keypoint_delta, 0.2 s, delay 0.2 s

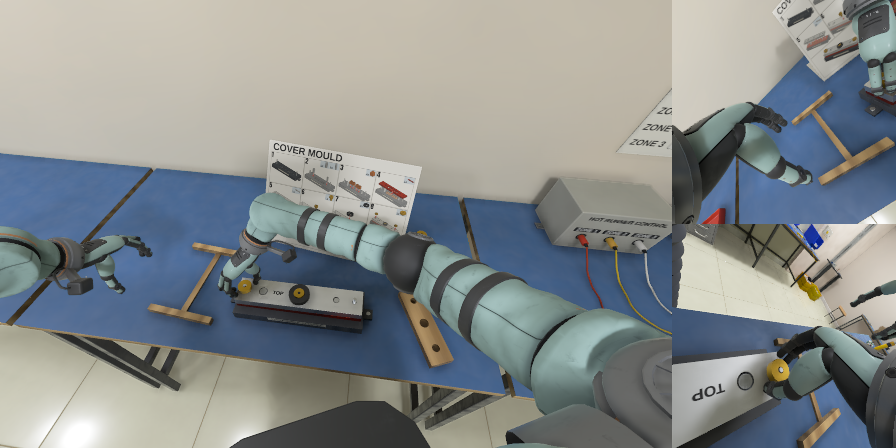R -198 575 326, 0 100 0, -85 0 -52, 37, tips 12 15 104, 20 64 105, 5 64 105. L -393 478 304, 6 100 3, -12 4 -99, 70, tips 13 2 104, 20 -81 105, 5 -81 106. Base. Head -16 45. Camera 649, 1 74 67, 100 -2 0

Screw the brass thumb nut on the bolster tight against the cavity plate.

R501499500497500498504501503t501503500i500498500m500498500 L501499500500501499500501499t500500500i500499500m500500500 B500500500
